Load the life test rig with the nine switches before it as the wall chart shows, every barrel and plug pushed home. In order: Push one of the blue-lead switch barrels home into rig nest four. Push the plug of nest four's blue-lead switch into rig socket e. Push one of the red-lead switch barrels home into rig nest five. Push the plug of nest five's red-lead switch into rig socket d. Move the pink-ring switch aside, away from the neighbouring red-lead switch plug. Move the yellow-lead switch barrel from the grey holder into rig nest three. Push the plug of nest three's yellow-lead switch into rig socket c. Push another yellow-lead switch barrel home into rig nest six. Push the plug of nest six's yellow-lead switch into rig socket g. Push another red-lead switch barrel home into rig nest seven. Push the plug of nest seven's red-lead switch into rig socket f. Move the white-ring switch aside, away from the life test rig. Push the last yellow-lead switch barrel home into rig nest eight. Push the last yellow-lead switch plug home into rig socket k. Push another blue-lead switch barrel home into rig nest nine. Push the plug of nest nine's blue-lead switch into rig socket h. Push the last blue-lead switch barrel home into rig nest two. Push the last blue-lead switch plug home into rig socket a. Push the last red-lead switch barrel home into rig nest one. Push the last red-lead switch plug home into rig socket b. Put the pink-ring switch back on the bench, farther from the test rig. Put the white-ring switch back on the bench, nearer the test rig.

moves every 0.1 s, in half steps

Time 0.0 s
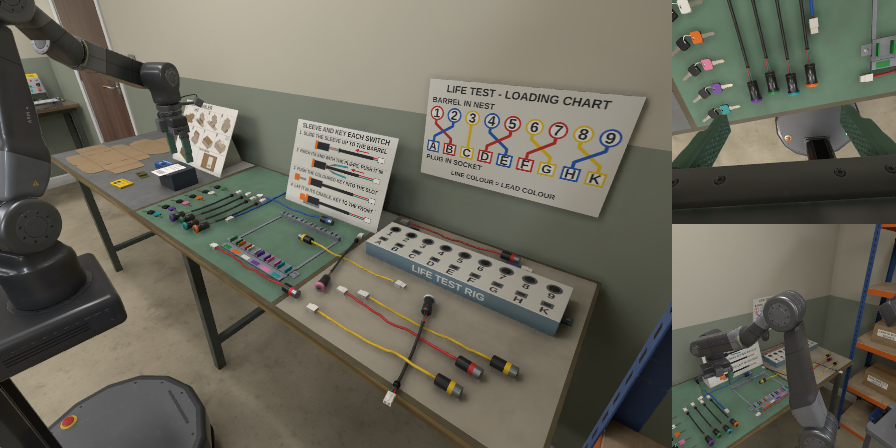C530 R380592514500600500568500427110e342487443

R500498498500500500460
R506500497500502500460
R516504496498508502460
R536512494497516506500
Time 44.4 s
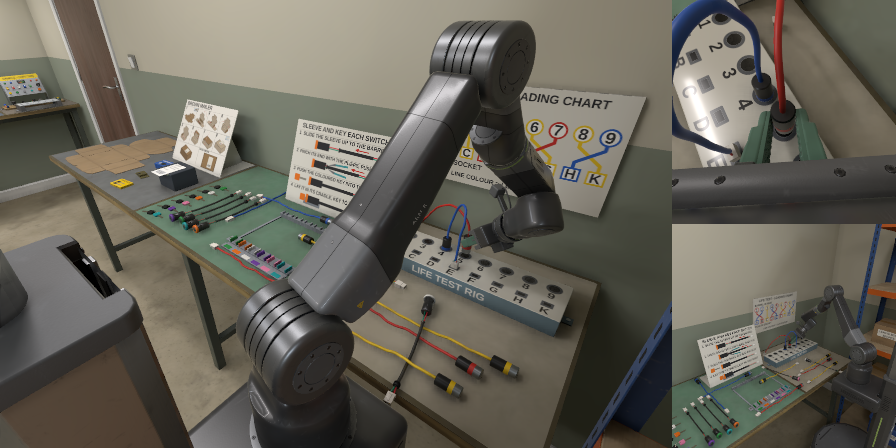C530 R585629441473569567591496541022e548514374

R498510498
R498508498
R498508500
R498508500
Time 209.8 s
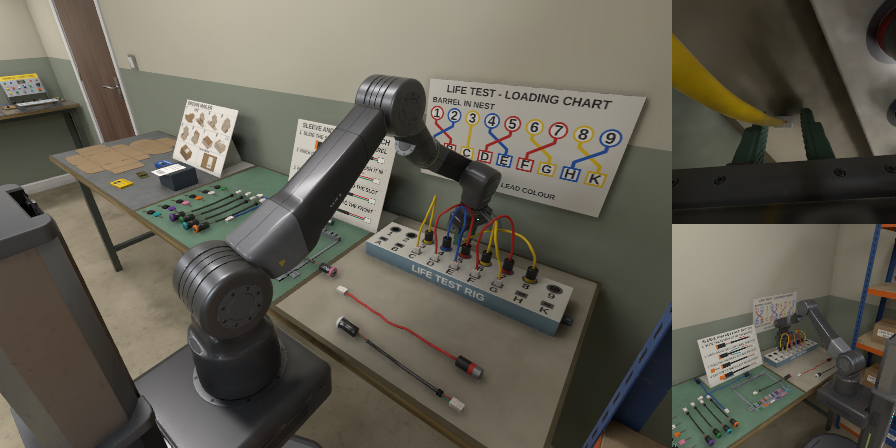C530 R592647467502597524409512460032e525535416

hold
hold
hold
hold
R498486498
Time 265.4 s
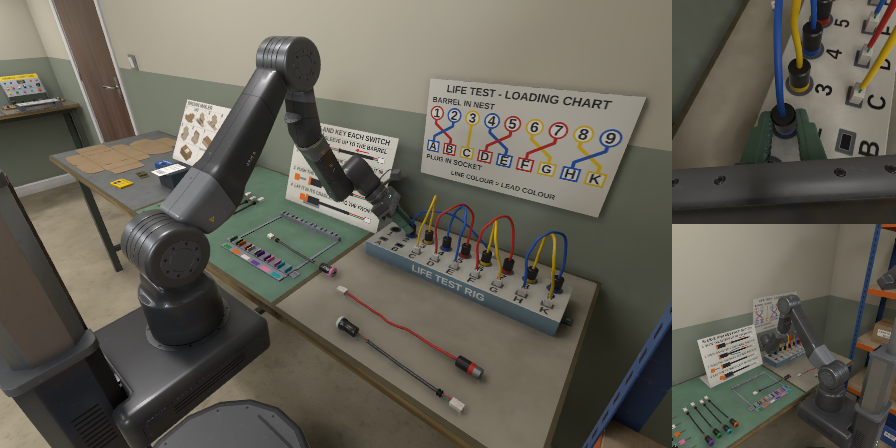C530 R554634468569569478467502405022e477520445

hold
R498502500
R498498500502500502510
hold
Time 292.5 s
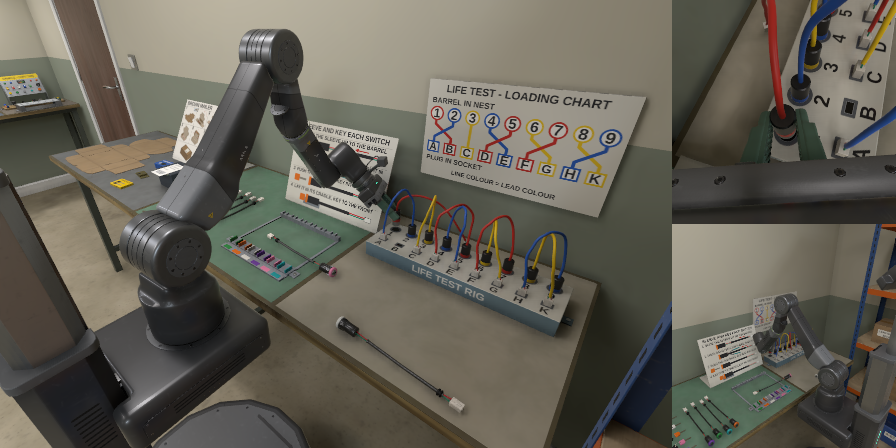C530 R545628477568569476467500405022e468517448

hold
hold
R500500498
R500504498
R500506498500500498500
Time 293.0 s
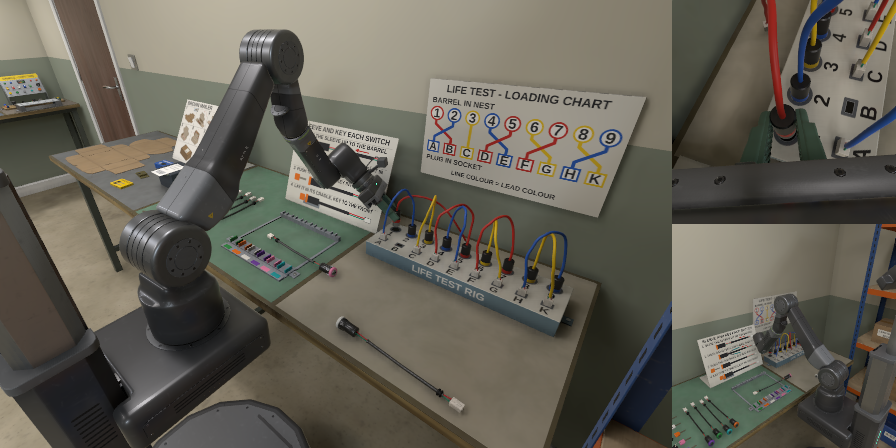C530 R545629476568569476467500405022e468517448

R500508498
R498508498500498498500
R498510498
R500508498
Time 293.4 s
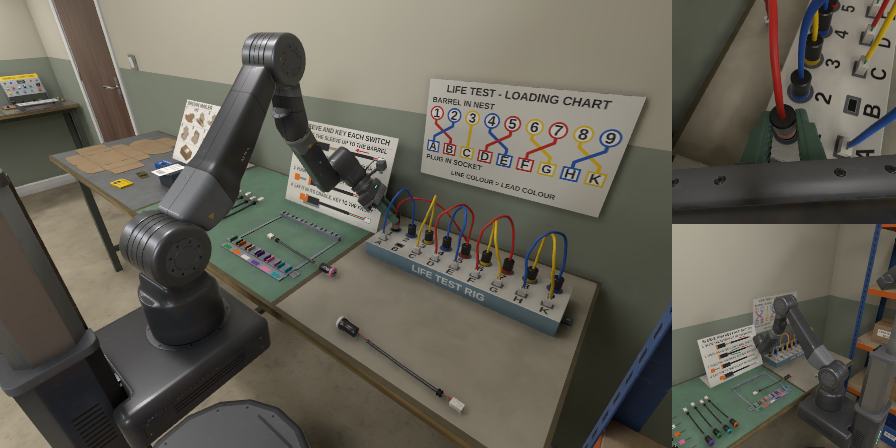C530 R545631476569568477468500405022e469518449

R500508498
R498508498
R498508498
R500508498
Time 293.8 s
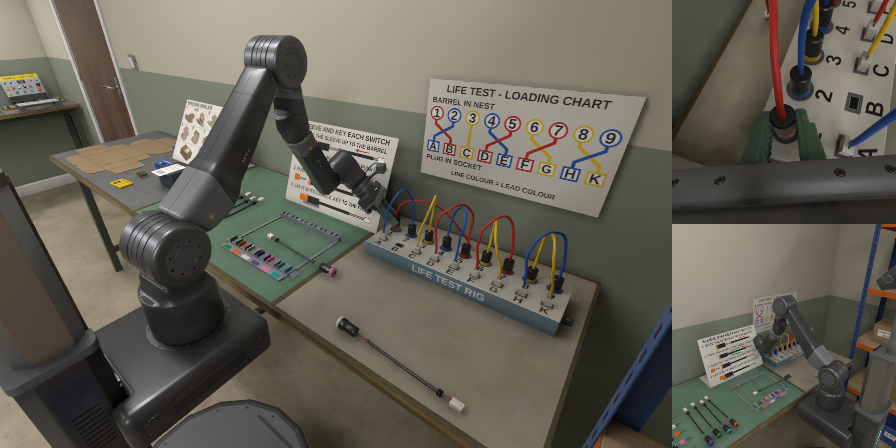C530 R545633476569568477468500405022e470519450

R500510498
R500512500
R500514500
R500512500
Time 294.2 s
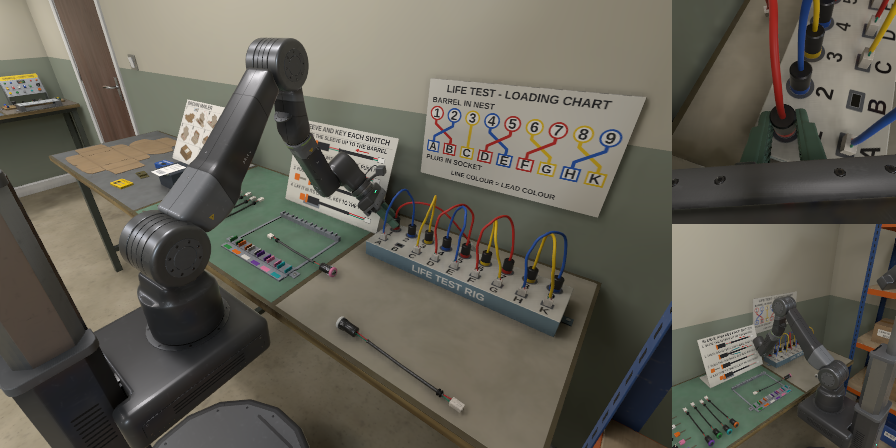C530 R545635476569568476468500405022e471521451

R500516498
R500516498
hold
hold
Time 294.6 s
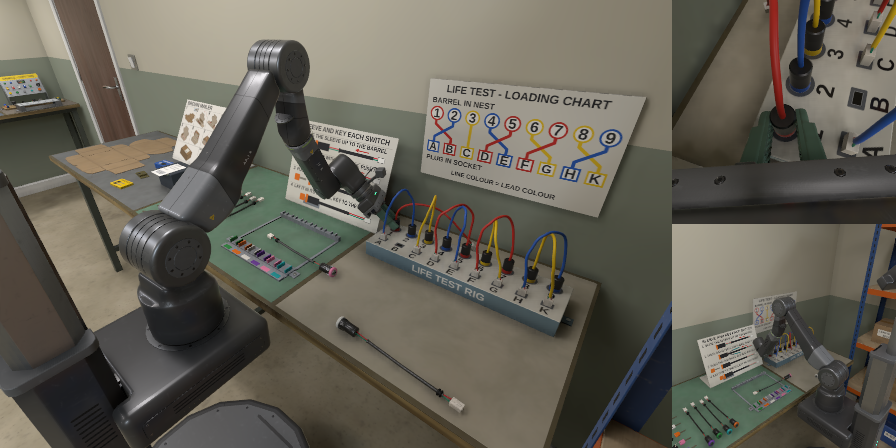C530 R545636476570568477468500405022e471522451

hold
hold
R500502500
R500498498500500502510
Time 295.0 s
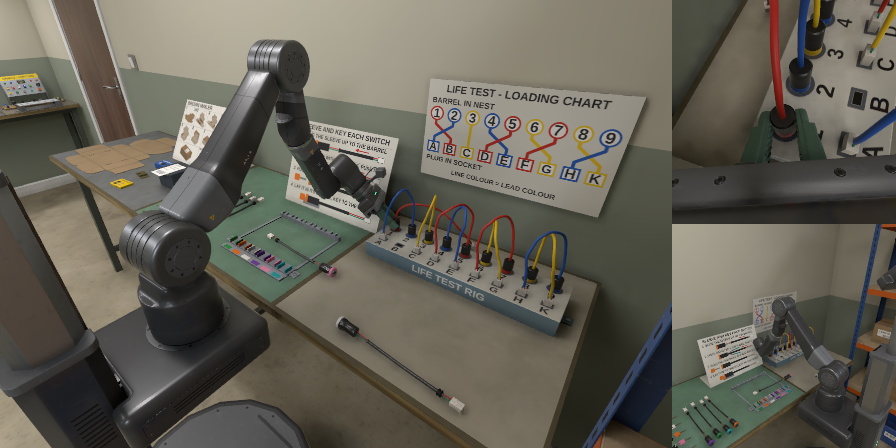C530 R545636476569568477468500405022e471522451

hold
R500496498
hold
hold
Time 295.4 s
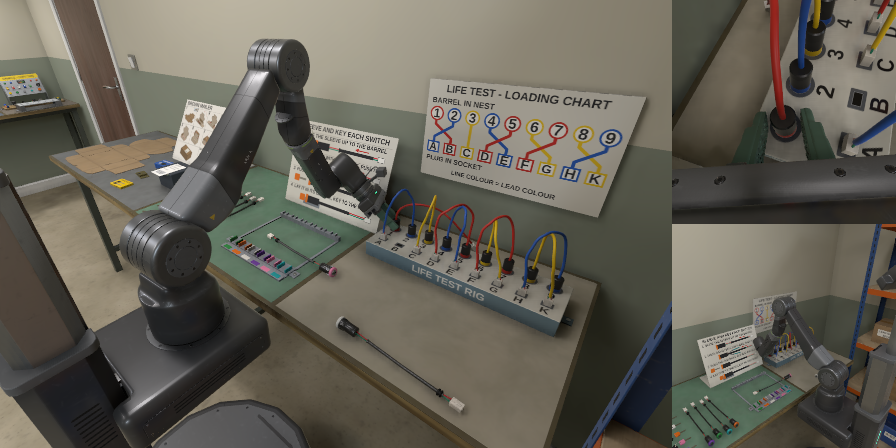C530 R545636476569569477468500405032e471521451

hold
R492490501
R484476504
R473450509500498500500
R469430511502492504500
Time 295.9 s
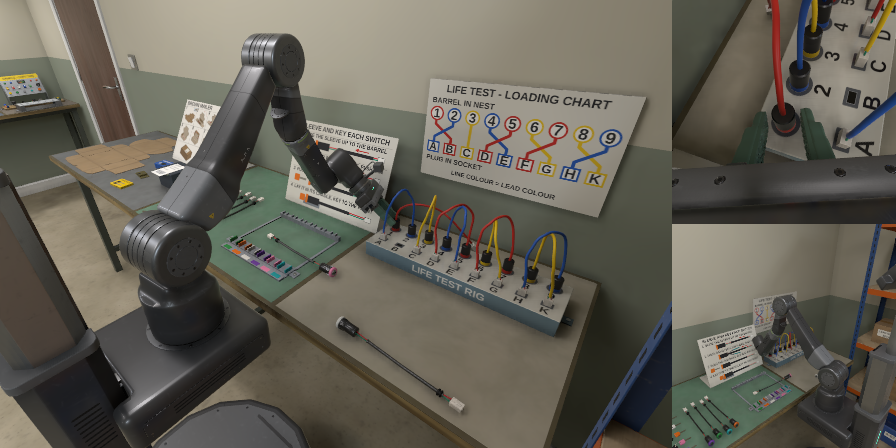C530 R542631477569569477469500405032e467517449

R473418513503480514500
R483418512505470524500
R493428511505462528500
R501442508503460530500
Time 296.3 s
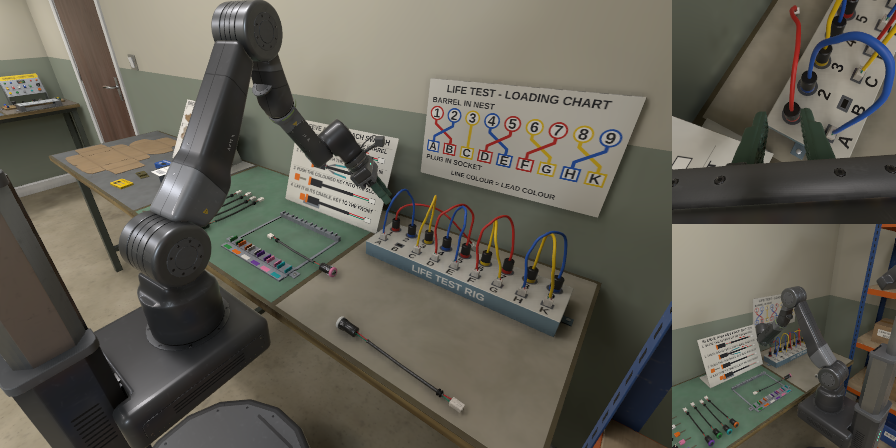C530 R538614480561579493489500401032e459504437

R503456508501460528500
R503462508499460526500
R505466506497460526500
R506466503493458527500
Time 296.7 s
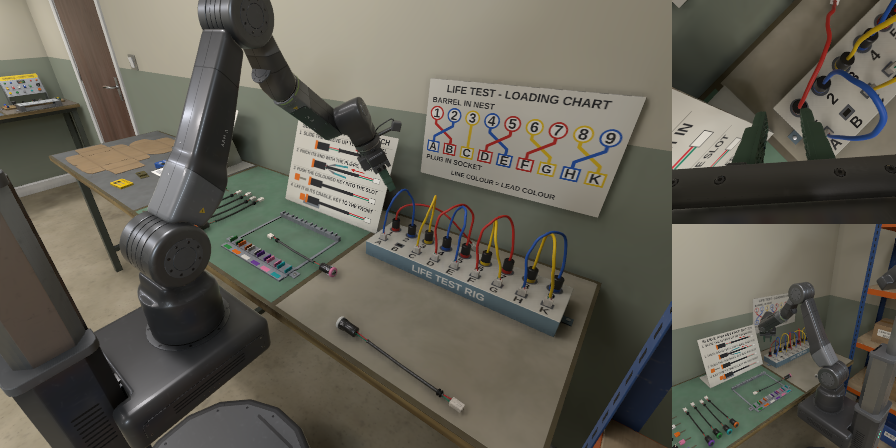C530 R539606482544590508518500402032e458498429

R508466501491452529500
R508464499487444532500
R514462497483432532500
R519460490477424531500
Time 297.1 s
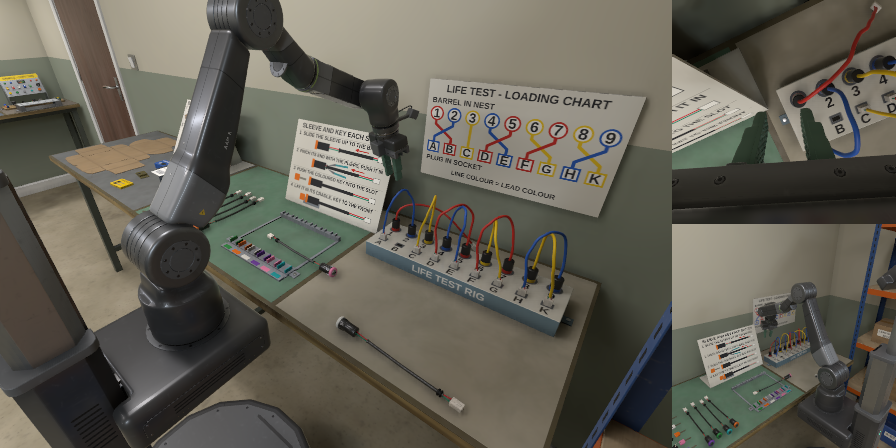C530 R542598482519597512556500417032e463500427

R526462479475416525500
R531466471474412521500
R538474462475410513500
R544484459477408507500
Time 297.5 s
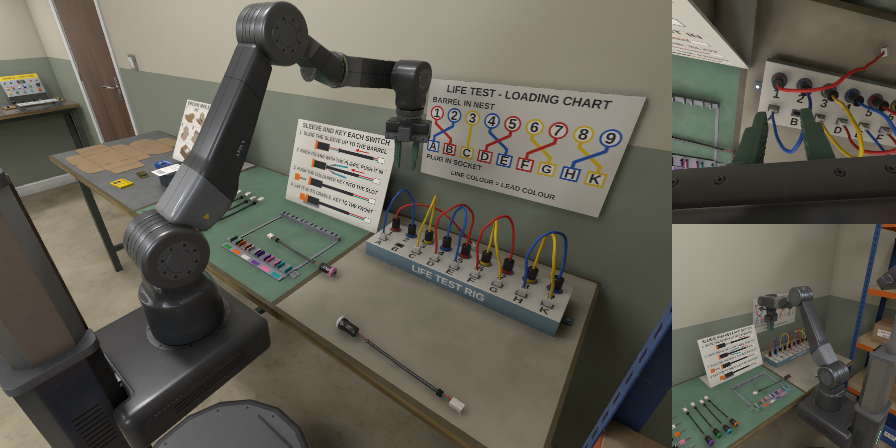C530 R549591477500600499595500468032e473507430

R552498456480408502500
R562514455482408500500
R574534456486408498500
R585550463489406495500
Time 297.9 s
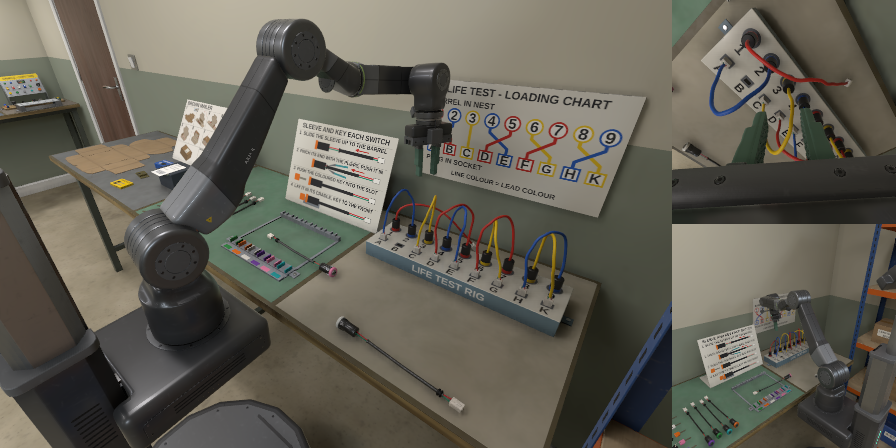C530 R563594467504599487594501535032e481513432

R589568468493410495500
R590582472495418494500
R588592478497426494500
R579596484499436494500
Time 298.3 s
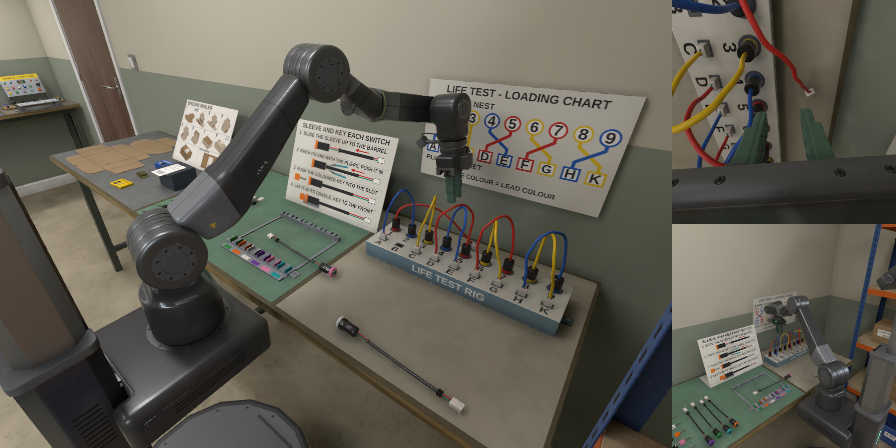C530 R582611462515598489556501583032e493525432

R561590489500454496500
R542578494500470496500
R522556498502482498500
R510536499502492498500
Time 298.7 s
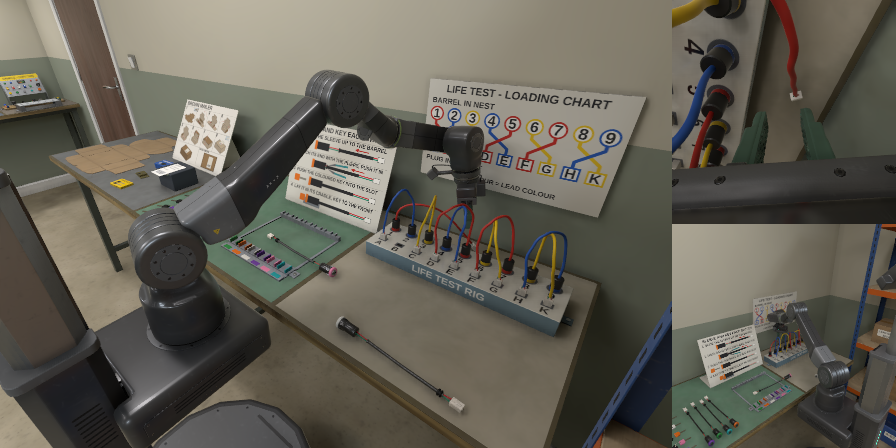C530 R592628460519598493533501594032e501536433

R502514500
R498504500
hold
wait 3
R496498500
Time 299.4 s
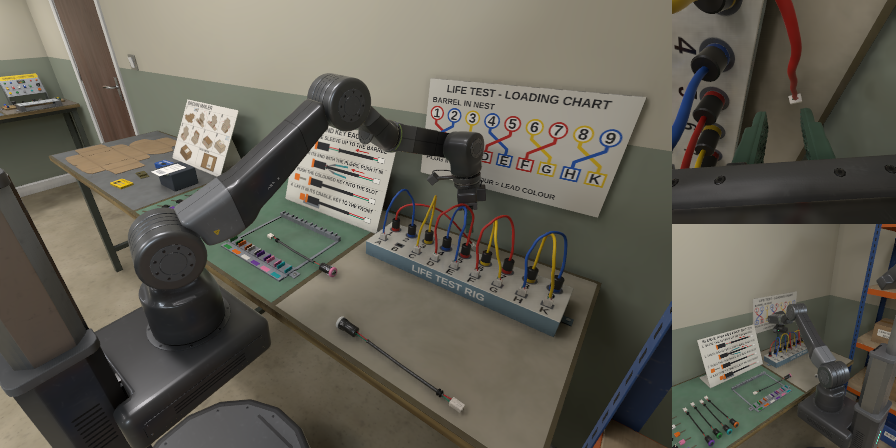C530 R593630460520598493532500595032e502537433

hold
hold
hold
R516514502506490501500
R535532504512480501500
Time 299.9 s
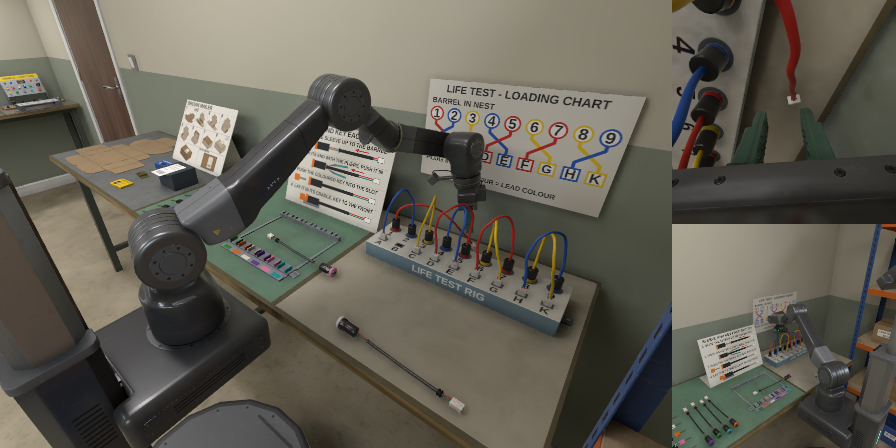C530 R594631460519598495529499596032e503538433

R534546502514480500500
R521548506510486501500
R509540505
R498532504502498500500
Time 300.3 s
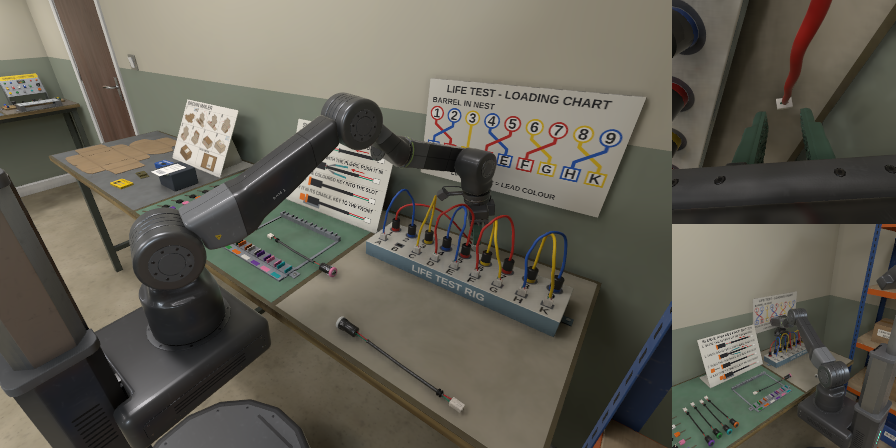C530 R600641461518598504519492598032e508547432

R494524503
R494522503
R496518502
R496514502
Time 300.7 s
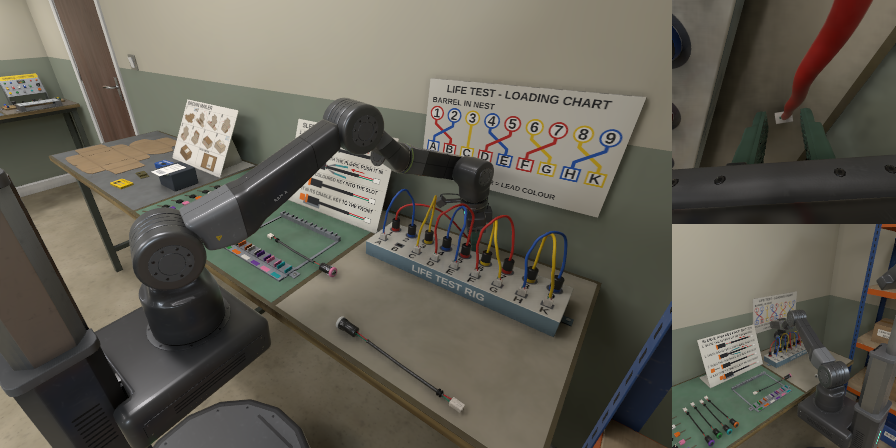C530 R599646462518598505519492598032e509549433

R496506500
hold
hold
R498498500500500500468
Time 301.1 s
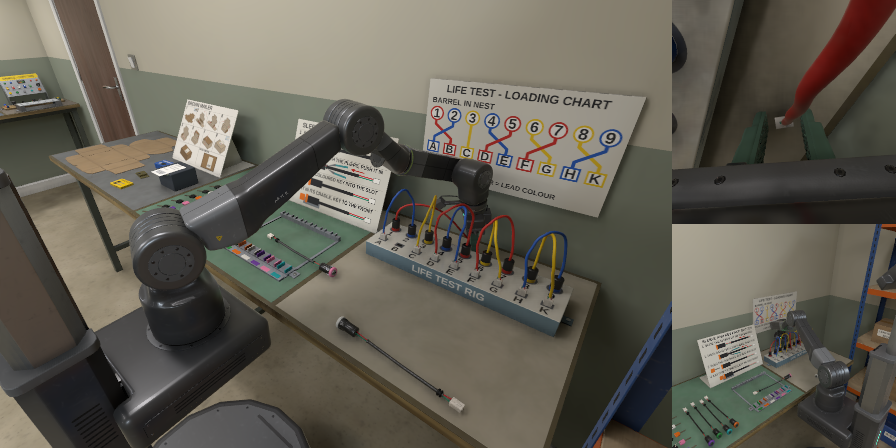C530 R599647462518598505519492598032e509549433

hold
hold
hold
hold
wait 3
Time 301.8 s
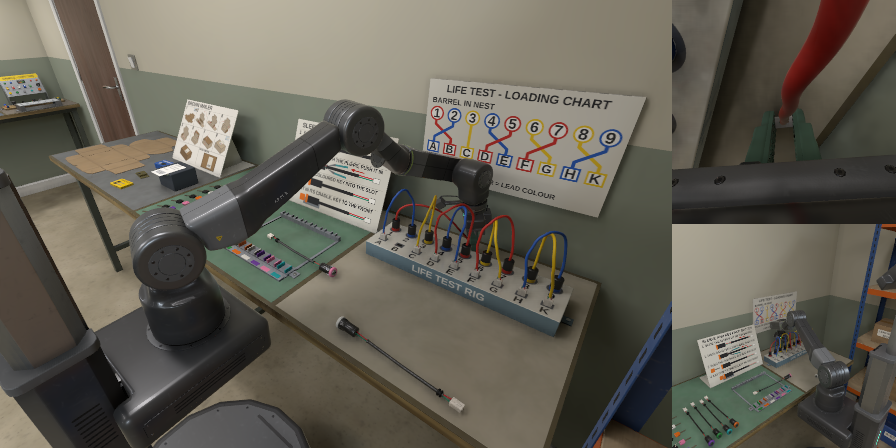C530 R599648462518598505519492598016e509550433

R496484498
R494470499500502500500
R486444498500510500500
R476424499500518502500
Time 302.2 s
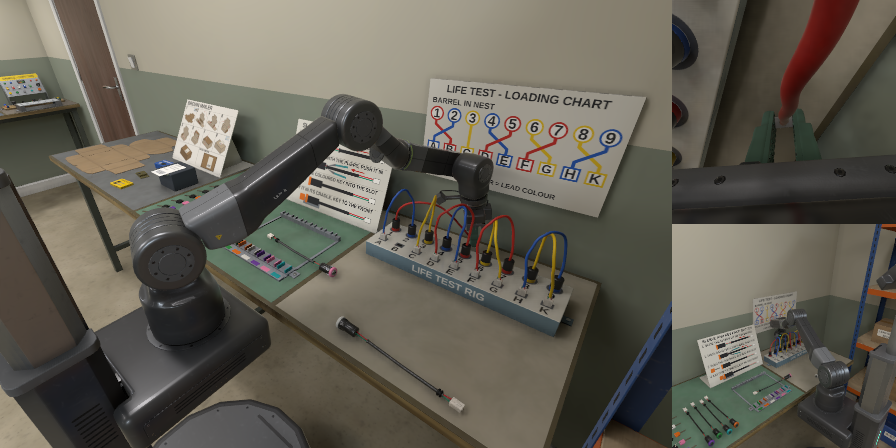C530 R598642462518598504522492597016e507545432

R462400498500530504500
R447390496501542506500
R435386493503550508500
R429388492503554510500
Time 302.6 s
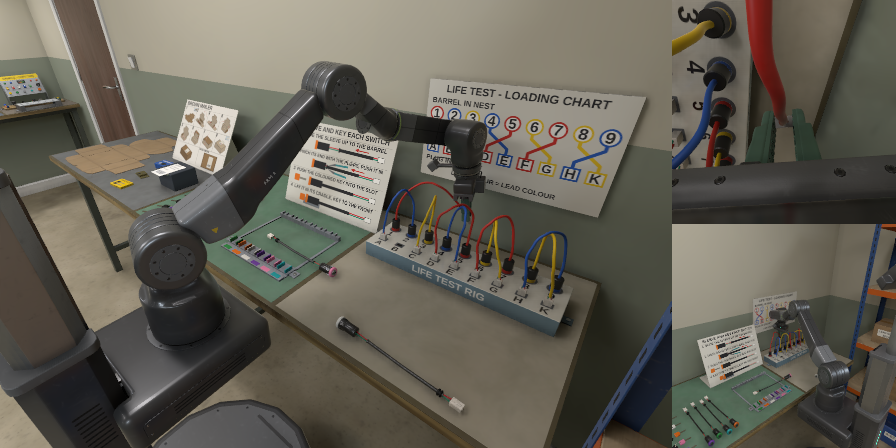C530 R588619461516599501549491587016e498528430

R423392492505558510500
R417396491507560511500
R408402488511564511500
R402414486513566513500
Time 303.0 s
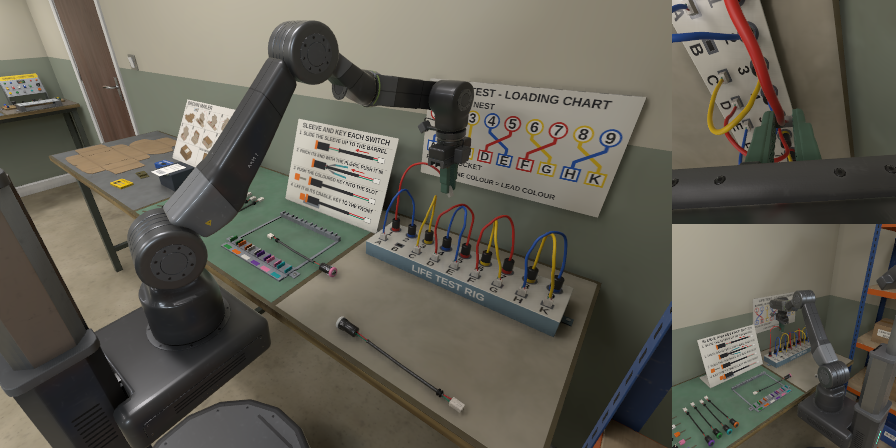C530 R571598459509600502582492556016e484511424

R396438483520564514500
R395466481526562513500
R403510478531560511500
R415550479535560506500
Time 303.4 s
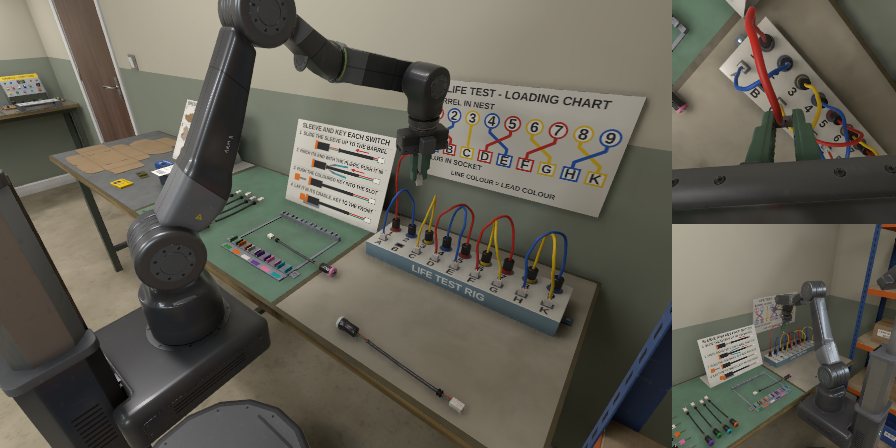C530 R550591455504598517599493512016e468496413

R438582485536564502500
R461598492536570498500
R486608500531574493500
R502606504525572489500
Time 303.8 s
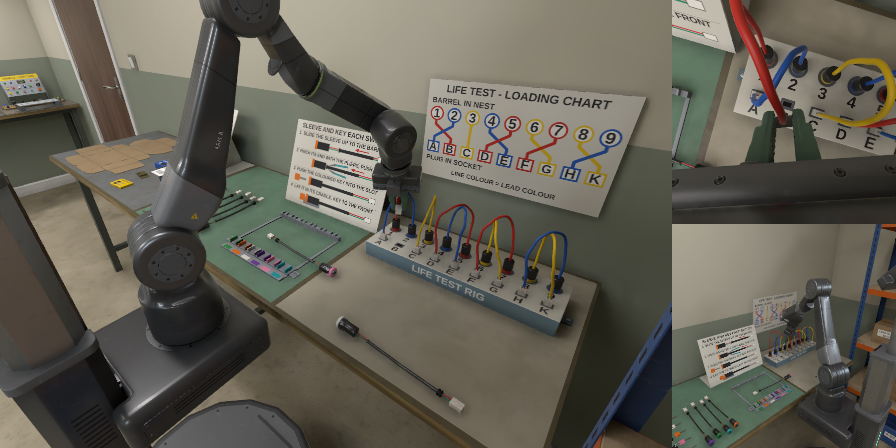C530 R541611453520591536592496460016e465494410

R511596509517556490500
R513582513509536493500
R509558513504518498500
R505536508502508498500
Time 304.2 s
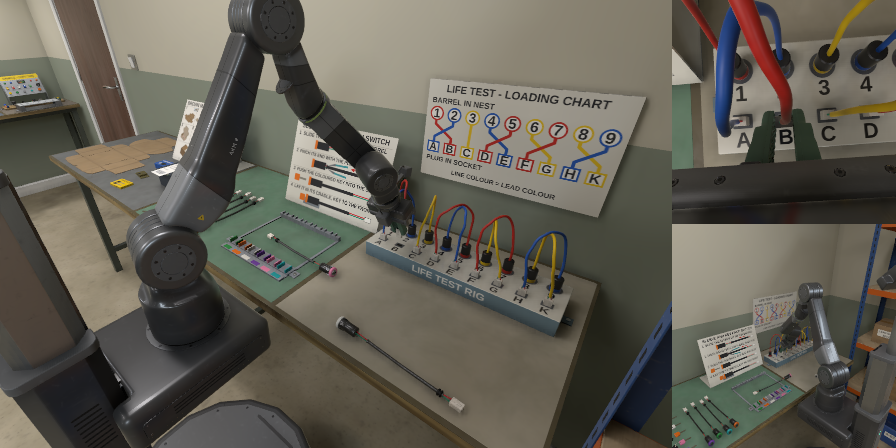C530 R544629455534587535575497434016e473501418

R502514504
hold
R498498500
hold
hold
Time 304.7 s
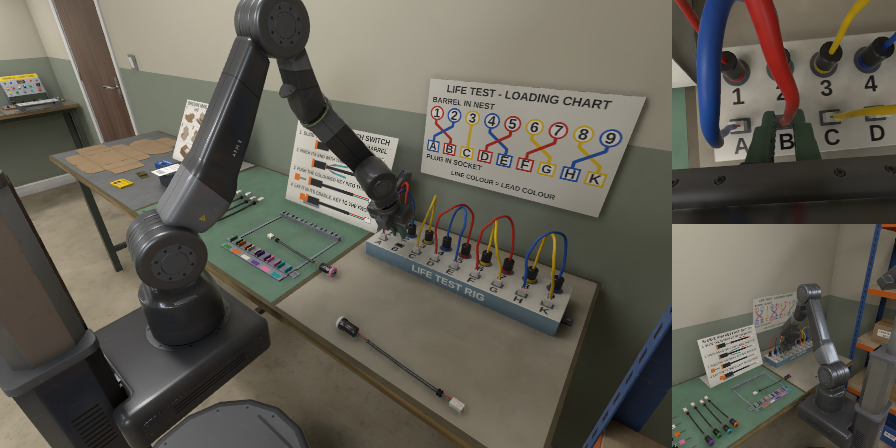C530 R544631456536587535574496433016e474502420

R498502500
R498506500
R498510498
R498508498
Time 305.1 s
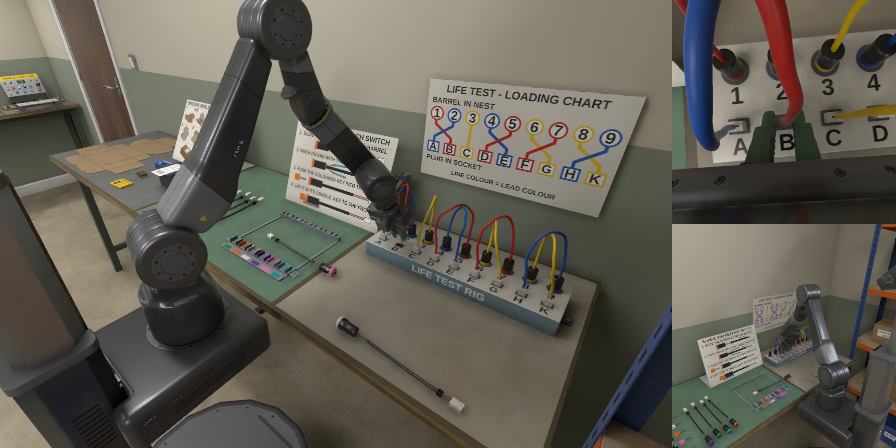C530 R544633456536587535574496433016e475503420

R498508498
R498508500
R500510500
R500508500
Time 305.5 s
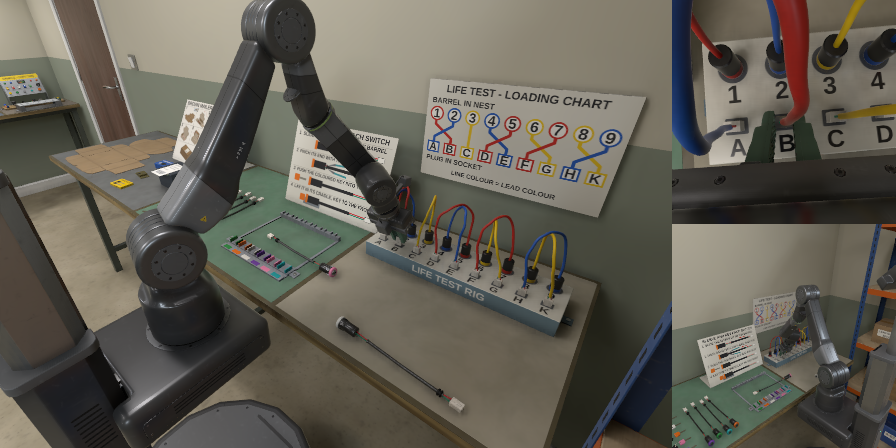C530 R544635456535587535574496433016e476504421

R498508498
R498508498
R498512498
R498514498
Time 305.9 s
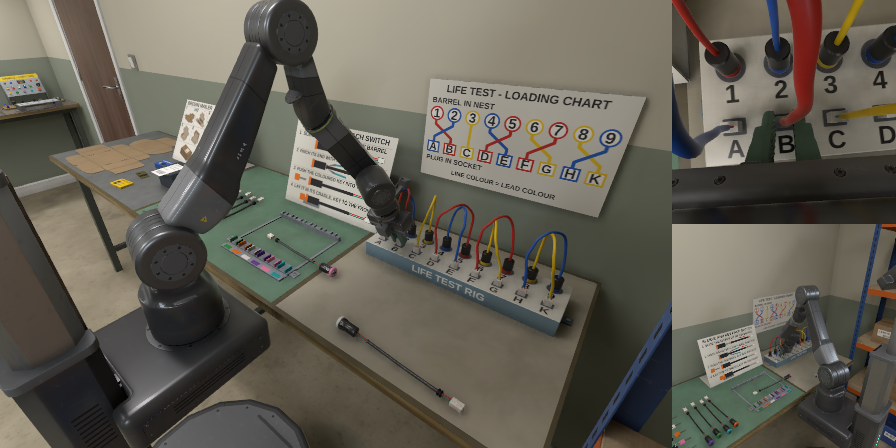C530 R544636456536586535574496433016e477505422

R496514498
R496516498
R496516500
hold
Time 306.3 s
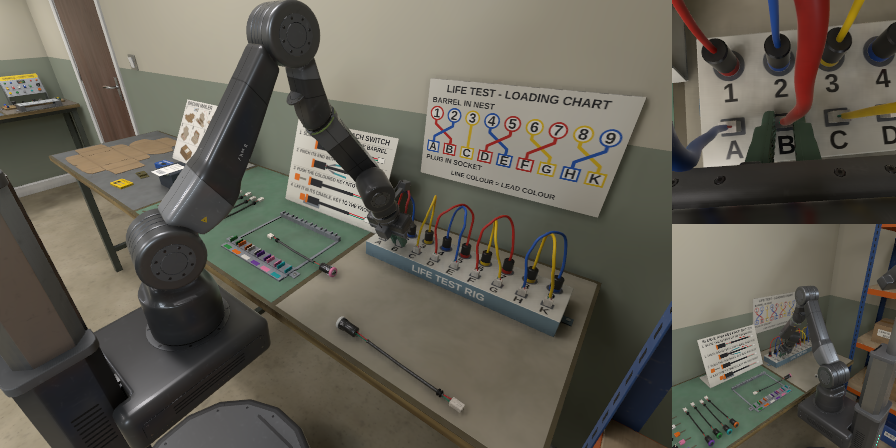C530 R544638456536586536574496433016e478506422

hold
R498502498
R498498498498500502511
hold
hold
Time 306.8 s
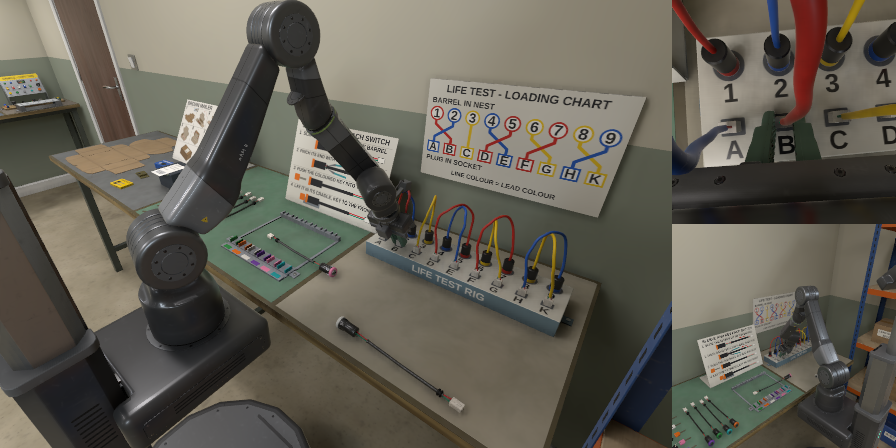C530 R544638456535587535574497433016e478506422

hold
hold
R498498500
hold
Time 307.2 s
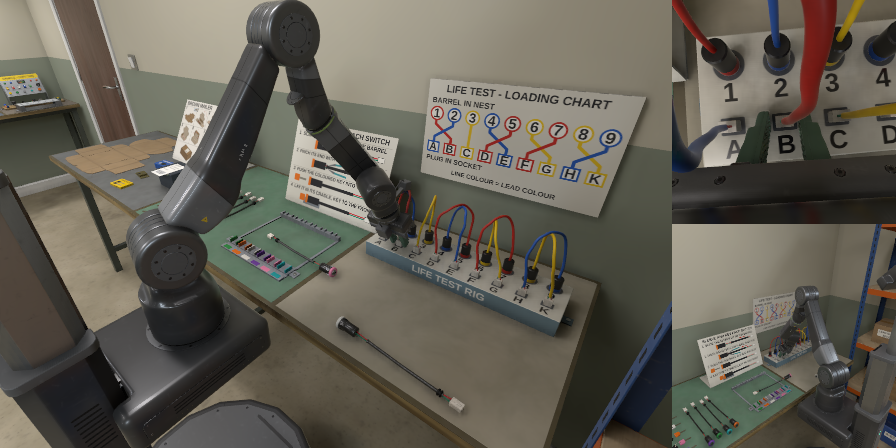C530 R544638456535587535574497433027e478506422

hold
R493488495500500500509
R489476489
R480460480
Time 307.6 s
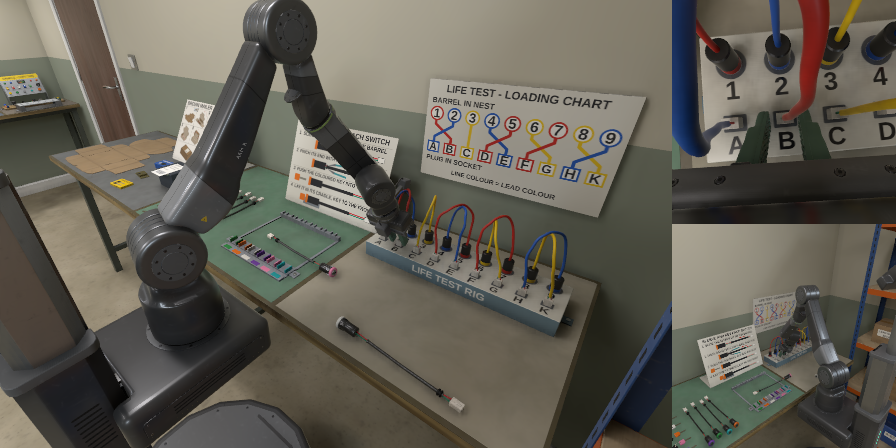C530 R543635455535587535574497433027e476504421

R471448469
R465440459
R463440458500496500500
R467452469496488502500
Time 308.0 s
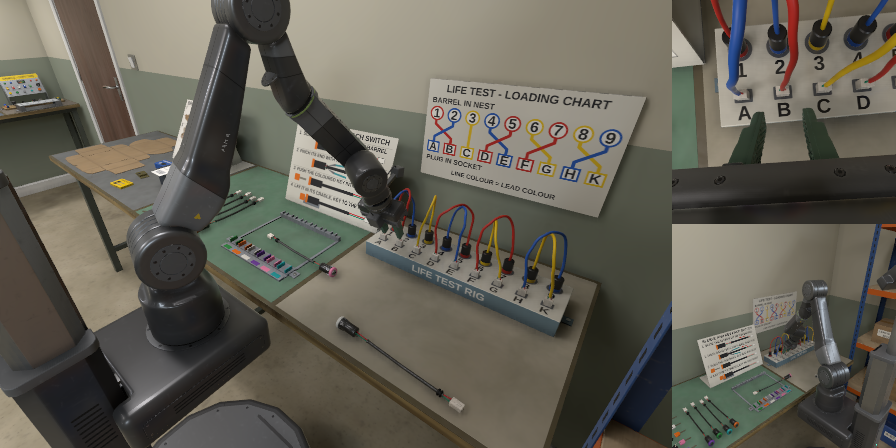C530 R536623447535587535575497434036e466495412

R468470483491480507500
R465492496483464512500
R460510500475448515500
R450524501467436516500
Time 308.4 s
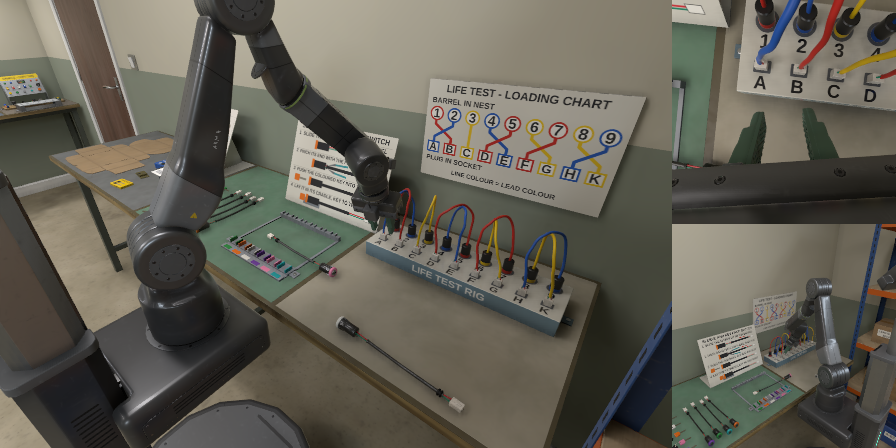C530 R529621445520593532590496456036e463493410

R440530500463428514500
R425526492459424508500
R414520485456424505500
R408510482457426497500
